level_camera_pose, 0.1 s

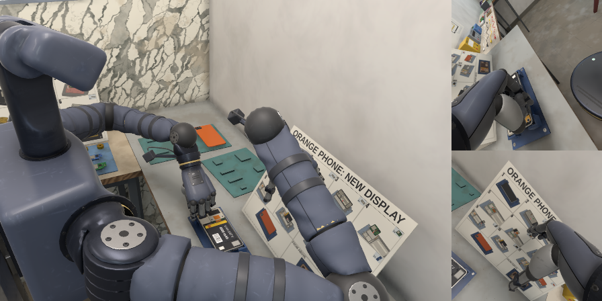R 148 512 648, 0 100 0, 78 0 63, 96, tips 15 -12 123, 21 106 124, 4 106 125, -13 107 122, -28 104 102. L -71 691 737, 0 100 0, -42 0 91, 0, tips 21 -44 80, 18 -47 124, 6 -43 74, -10 -40 66, -22 -39 60. Base. Camera 749, 1 54 84, 100 -2 0
R537628412500600500578500563096t500500500i500500500m500500500r500500500l500500500 L482673434500600500458500591000t500500500i500500500m500500500r500500500l500500500 B500500500

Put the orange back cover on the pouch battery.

Lt499503518i499482504m500497513l500500501
